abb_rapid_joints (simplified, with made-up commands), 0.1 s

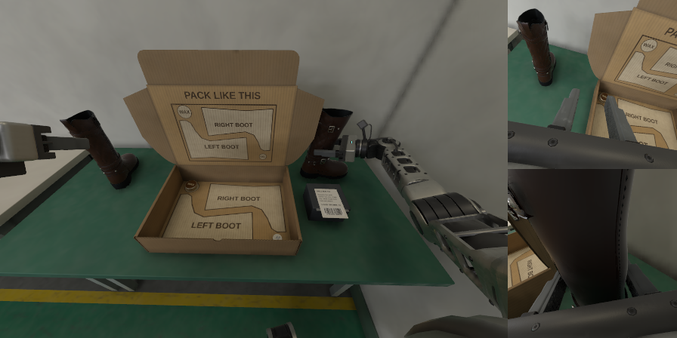R joints 42 40 -10 40 -69 74 -90, 604 -381 148, 61 75 -25, 77 -63 0, 71. L joints 36 65 -11 136 57 -82 -141, 454 267 347, 81 -14 -56, -17 -98 0, 37. Torso joints 405. Base. Head -12 42. Camera 122 -18 524, 73 -15 -67, -21 -98 0
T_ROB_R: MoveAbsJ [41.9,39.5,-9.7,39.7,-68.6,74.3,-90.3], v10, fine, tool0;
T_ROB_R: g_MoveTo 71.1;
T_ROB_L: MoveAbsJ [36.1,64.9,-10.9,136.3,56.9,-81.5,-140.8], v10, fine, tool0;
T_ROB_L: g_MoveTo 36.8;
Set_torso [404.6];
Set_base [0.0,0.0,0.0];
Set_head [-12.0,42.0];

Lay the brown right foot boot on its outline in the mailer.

T_ROB_R: MoveAbsJ [34.5,41.4,-5.0,50.0,-64.9,68.6,-90.4], v500, fine, tool0;
T_ROB_R: g_MoveTo 61.1;
T_ROB_L: MoveAbsJ [36.0,64.9,-10.9,136.4,56.9,-81.5,-140.8], v10, fine, tool0;
